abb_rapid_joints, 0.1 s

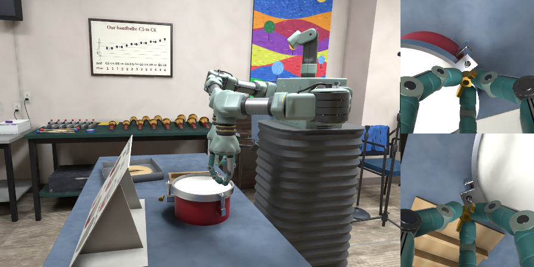R joints 101 -5 -108 85 -102 86 -117, 452 110 159, 0 0 -100, 100 -5 0, 10, tips 0 -14 146, 10 6 145, -10 7 145. L joints 91 55 -93 102 -124 105 112, 492 317 160, 0 0 -100, -14 99 0, 9, tips 0 13 145, 12 -7 146, -10 -5 145. Torso joints 389. Base. Camera 741 1123 462, -20 -96 -18, -98 20 2
T_ROB_R: MoveAbsJ [101.2,-5.0,-107.9,84.5,-102.1,86.4,-116.6], vmax, fine, tool0;
T_ROB_R: g_MoveTo 9.6;
T_ROB_R: Set_thumb [0.0,-14.3,146.1];
T_ROB_R: Set_index [10.2,6.1,145.1];
T_ROB_R: Set_middle [-10.4,6.5,145.3];
T_ROB_L: MoveAbsJ [90.6,54.9,-93.3,102.0,-123.8,105.2,111.9], vmax, fine, tool0;
T_ROB_L: g_MoveTo 8.9;
T_ROB_L: Set_thumb [0.0,12.7,145.0];
T_ROB_L: Set_index [12.1,-7.2,145.8];
T_ROB_L: Set_middle [-9.6,-4.6,144.6];
Set_torso [388.8];
Set_base [0.0,0.0,0.0];

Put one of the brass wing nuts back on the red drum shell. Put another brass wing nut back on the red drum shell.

T_ROB_R: MoveAbsJ [101.2,-5.0,-107.9,84.6,-102.1,86.3,-116.6], vmax, fine, tool0;
T_ROB_R: g_MoveTo 0.0;
T_ROB_R: Set_thumb [0.0,-6.8,142.6];
T_ROB_R: Set_index [8.2,1.2,143.1];
T_ROB_R: Set_middle [-9.5,2.6,144.4];
T_ROB_L: MoveAbsJ [90.5,54.9,-93.2,101.8,-123.7,105.0,111.9], vmax, fine, tool0;
T_ROB_L: g_MoveTo 0.0;
T_ROB_L: Set_thumb [0.0,6.8,142.1];
T_ROB_L: Set_index [2.7,-0.8,140.3];
T_ROB_L: Set_middle [-3.6,-3.6,141.6];
Set_base [0.1,-0.1,0.0];
